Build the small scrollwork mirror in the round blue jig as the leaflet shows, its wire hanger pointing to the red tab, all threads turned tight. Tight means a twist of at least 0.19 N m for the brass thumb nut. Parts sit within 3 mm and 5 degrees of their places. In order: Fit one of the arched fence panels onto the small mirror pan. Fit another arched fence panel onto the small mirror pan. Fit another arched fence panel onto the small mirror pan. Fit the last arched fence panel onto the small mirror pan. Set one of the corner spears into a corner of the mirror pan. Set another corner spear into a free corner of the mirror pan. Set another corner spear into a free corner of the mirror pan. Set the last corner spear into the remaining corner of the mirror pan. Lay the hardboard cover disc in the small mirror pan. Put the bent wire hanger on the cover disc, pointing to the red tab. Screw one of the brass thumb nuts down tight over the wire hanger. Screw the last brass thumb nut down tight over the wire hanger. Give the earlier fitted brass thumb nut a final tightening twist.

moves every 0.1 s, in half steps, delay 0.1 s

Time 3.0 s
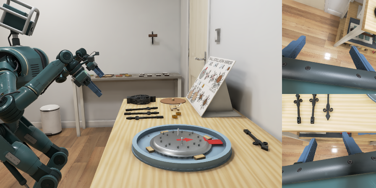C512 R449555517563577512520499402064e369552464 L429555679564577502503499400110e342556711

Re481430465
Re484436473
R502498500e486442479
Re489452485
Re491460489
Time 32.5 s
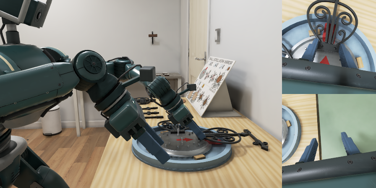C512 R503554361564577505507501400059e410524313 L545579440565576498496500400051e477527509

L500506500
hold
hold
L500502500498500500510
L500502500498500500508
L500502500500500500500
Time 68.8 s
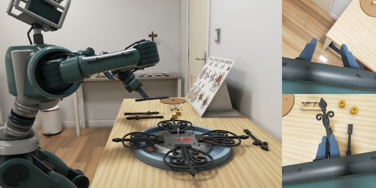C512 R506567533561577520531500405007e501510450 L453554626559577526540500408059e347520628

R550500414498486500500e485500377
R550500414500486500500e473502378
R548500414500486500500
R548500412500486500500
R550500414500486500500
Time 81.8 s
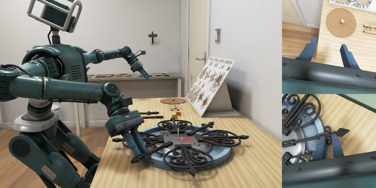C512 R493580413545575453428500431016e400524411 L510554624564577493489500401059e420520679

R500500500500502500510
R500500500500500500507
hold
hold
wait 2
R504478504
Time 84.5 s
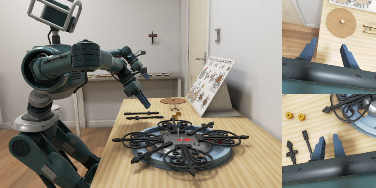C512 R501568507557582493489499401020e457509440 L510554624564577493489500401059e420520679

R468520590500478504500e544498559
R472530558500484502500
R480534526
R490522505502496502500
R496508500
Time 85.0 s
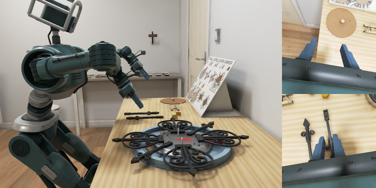C512 R495575523555583501503499400020e464511449 L510554624564577493489500401059e420520679

R498502500500500500500
hold
hold
R516512499
R532524500500502500500
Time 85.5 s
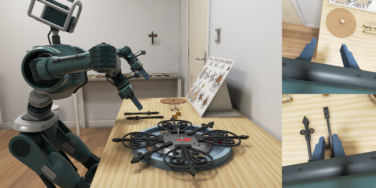C512 R495576523555583502503500400020e465512449 L510554624564577493489500401059e420520679

R542532499500504500500
R544538501500504500500
R534536500
R518528501e504512506
R508516499e502504504
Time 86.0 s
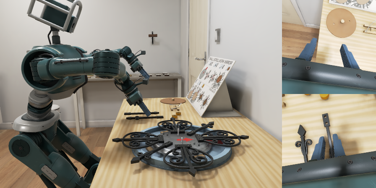C512 R505585523555584500501499400020e467517451 L510554624564577493489500401059e420520679

R502508500e500502500
Le500498500
hold
hold
R500502500500500500480
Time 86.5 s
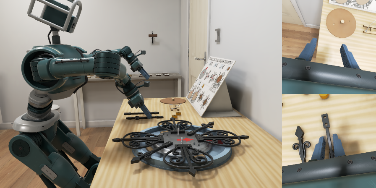C512 R505586523555583500501500400020e467517452 L510554624564577493489500401059e420520679

hold
hold
hold
hold
hold
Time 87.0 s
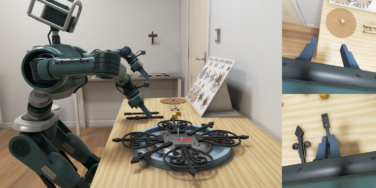C512 R505587523555583500501500400007e467517452 L510554624564577493489500401059e420520679

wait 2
R500478498500502500500
R502452494500504500500
R502430476500510500500
R503422454500516500500
R503438432500526500500
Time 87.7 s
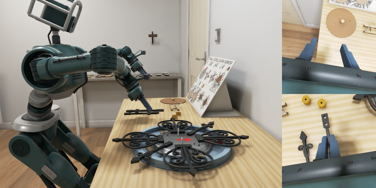C512 R506573517555583496494500400007e463511447 L510554624564577493489500401059e420520679

R504462414500534500500e465478458
R505484407500536500500e463488455
R505496405500536500500e463500455
R503500404498536502500e465506460
R503500404498536500500e463506461
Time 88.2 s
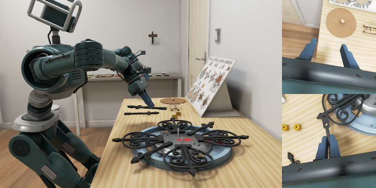C512 R507568493551584479462500408007e453508435 L510554624564577493489500401059e420520679

R503500404500536500500e464506467
R503500406500536500500
R503504406498536500500
R502510412498534500500
R501518434500526500500
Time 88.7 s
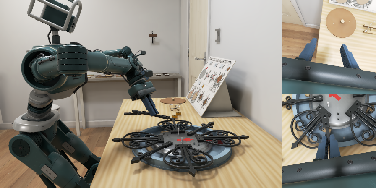C512 R507569467541583463433499425007e443511426 L510554624564577493489500401059e420520679

R501524458500518500500
R501516480
R500504496
hold
hold
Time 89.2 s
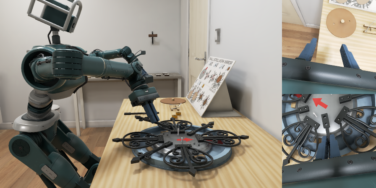C512 R507572461538583460428499431007e442513425 L510554624564577493489500401059e420520679

hold
hold
R502500502
hold
R500500502
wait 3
R500514500
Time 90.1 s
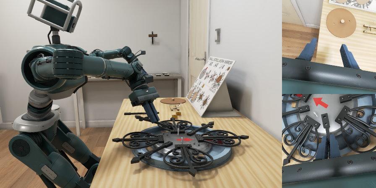C512 R508572462538583460428499431007e442513425 L510554624564577493489500401059e420520679

R500526500
R500532500
R500528500e504504502
R500524500e506498506
R500518500e504502504
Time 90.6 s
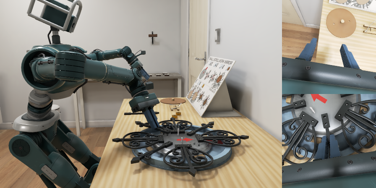C512 R508579462538583459428499431007e443515426 L510554624564577493489500401059e420520679

hold
R500504500
hold
hold
R500502500500500500510
R500502500500500500508
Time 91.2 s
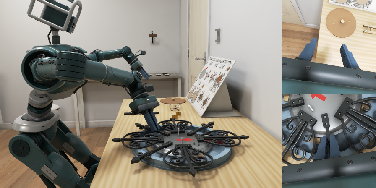C512 R507581462538583460428499431008e443515426 L510554624564577493489500401059e420520679

hold
hold
hold
hold
R500474500
R498448506
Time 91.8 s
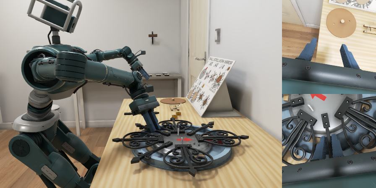C512 R508579462538583460428499431015e443515425 L510554624564577493489500401059e420520679

R490442533500492500500
R480450564500482500500
R472468588500474500500
R467488603500470500505e539484535
R467498607500470500500e545482543
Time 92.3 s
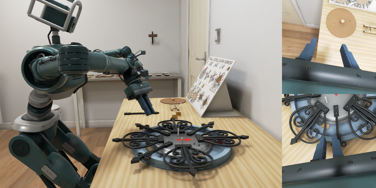C512 R502568480545583467441499419016e448510430 L510554624564577493489500401059e420520679

R470500608500470500500e550486549
R478500608500470502500e552490558
R482500612500470502500e555492566
R480500610500472500500e551492569
R474500608502470500500e545496573
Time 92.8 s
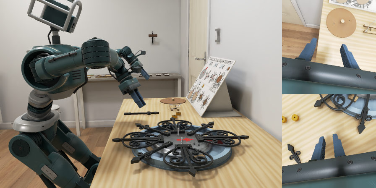C512 R495568510552583480466499406020e462506447 L510554624564577493489500401059e420520679

R465502607502470500500e540494577
R459502603502470500500
R453508602500470500500
R452518592500472500500
R464530563502480500500
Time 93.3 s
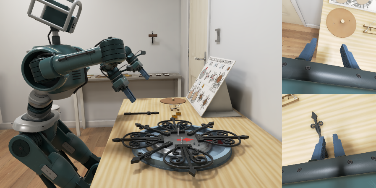C512 R484570538555583495493499400020e472507469 L510554624564577493489500401059e420520679

R480538529502488500500
R493526511
hold
R500500500
hold
hold
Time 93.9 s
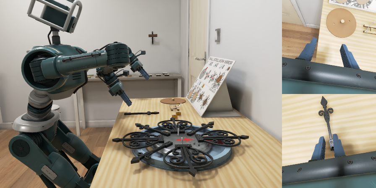C512 R481575542556583499499500400020e474510473 L510554624564577493489500401059e420520679

hold
R510512499
R522524500
R530536500
R530542500e502516500
R522536498e502514500
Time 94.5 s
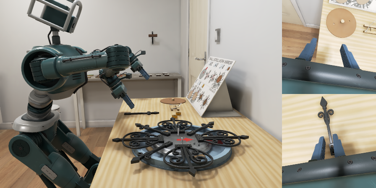C512 R486581542555583499498500400020e474514473 L510554624564577493489500401059e420520679

R512526499
R506516500
R502508502
hold
hold
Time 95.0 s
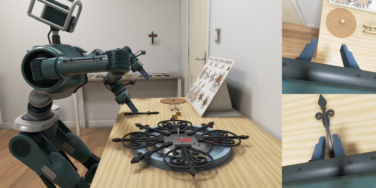C512 R489586542556583499498500400020e475516473 L510554624564577493489500401059e420520679

R500500498500500500480
hold
R500500500
hold
hold
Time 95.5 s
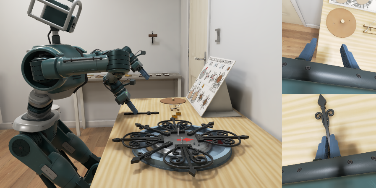C512 R489586542556583499498500400007e475516473 L510554624564577493489500401059e420520679

hold
R500478498
R502452494
R511432479500504500500
R521426460500508500500
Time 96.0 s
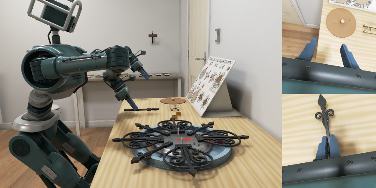C512 R490577539556583498497500400007e473511469 L510554624564577493489500401059e420520679

R532438438500512500500e472458438
R538460419498516500500
R544480409498518500500
R545494407500518500500
R547500404500518500500
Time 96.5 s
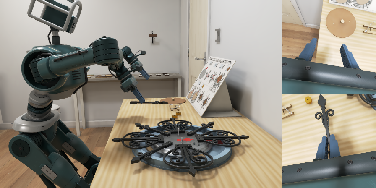C512 R500568518555583491483500401007e464506450 L510554624564577493489500401059e420520679

R545500405500518500500e460504439
R545500407500518500500e460502445
R545498407500518500500e460506449
R543500407498518500500e463508455
R543500407498518498500e465506462
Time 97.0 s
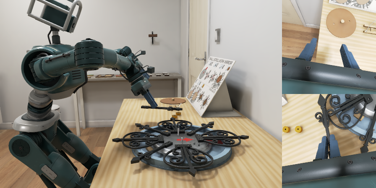C512 R512568493552584482467500406007e453508435 L510554624564577493489500401059e420520679

R545500407500518498500
R545500407500518500500
R545500405500518500500
R544498409500518498500
R543500407500518500500
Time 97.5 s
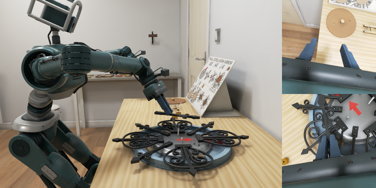C512 R524568467548583473451500413007e446511428 L510554624564577493489500401059e420520679

R543500405498518500500e491502493
R543500407498518500500e498500498
R544498409500518498500e500502500
R544500409500518498500e508504505
R543500407500518500500
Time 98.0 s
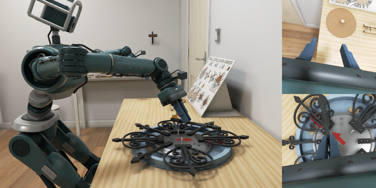C512 R537568441543583465437500422007e446512428 L510554624564577493489500401059e420520679

R544504409500518500500
R542510415500516498500
R532518438498512498500
R517522463
R509514485498502500500
